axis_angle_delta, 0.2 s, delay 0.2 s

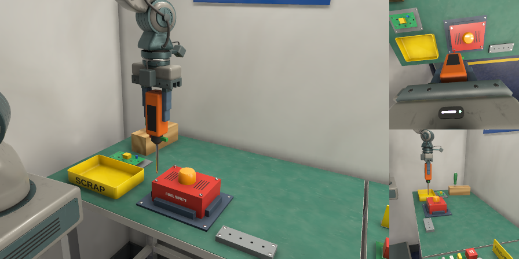R 365 -202 251, 0 0 -100, -13 -99 0, 42. Base. Camera -272 -551 486, 87 34 -35, 38 -93 4

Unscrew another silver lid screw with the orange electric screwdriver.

position: -0.3 0.0 -1.6; gripper: 3.2
base: 0.0 0.0 0.0
